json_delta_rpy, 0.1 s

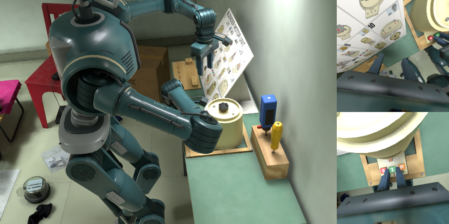R 325 -70 838, 30 -1 -95, 0 -100 1, 17. L 404 126 979, 0 0 -100, -72 -69 0, 50. Base. Camera 217 -1039 1734, 2 78 -63, 99 -8 -7

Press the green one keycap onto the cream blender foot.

{"right": {"position": {"x": -0.3, "y": -0.2, "z": -1.0}, "grip": 0.00}}
